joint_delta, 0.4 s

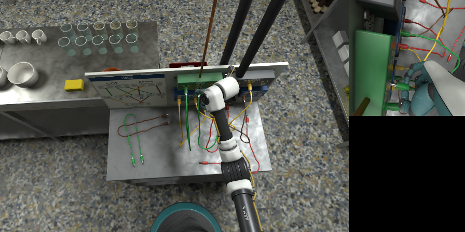R joints 51 30 74 35 -109 145, 608 -431 1132, 74 41 -54, -45 -31 -84, 3, tips 20 34 106, 24 58 109, 7 45 62, -11 43 55, -22 42 51. Torso joints 444. Base. Camera 301 -110 2003, 30 -20 -93, -56 -83 -1

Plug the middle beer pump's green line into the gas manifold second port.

R500502500502502498497t504522487i499481487m500501499r500500500l501500500 B500500500
